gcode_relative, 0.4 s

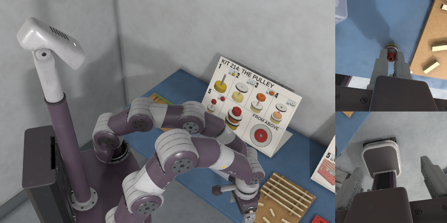R 428 -170 233, 0 0 -100, 0 -100 0, 94. L 521 14 38, -1 1 -100, 57 -82 -1, 14. Base. Camera 60 -737 1319, 16 69 -70, 97 -23 0

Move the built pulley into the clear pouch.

T2 G91 G1 X0.0 Y0.2 Z10.6 A0.0 B0.0 C0.0 S0.0
